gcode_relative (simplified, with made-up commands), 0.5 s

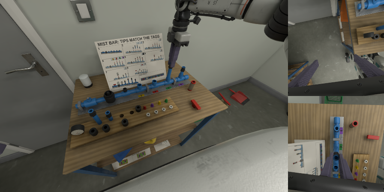R 572 -332 173, 0 -1 -100, -100 8 0, 20. L 319 386 190, 0 0 -100, 0 -100 0, 128. Base. Head -18 49. Camera 143 -24 465, 63 -21 -75, -31 -95 0

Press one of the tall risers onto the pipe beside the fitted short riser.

T1 G91 G1 X0.2 Y-0.4 Z6.9 A0.0 B0.0 C0.0 S0.0
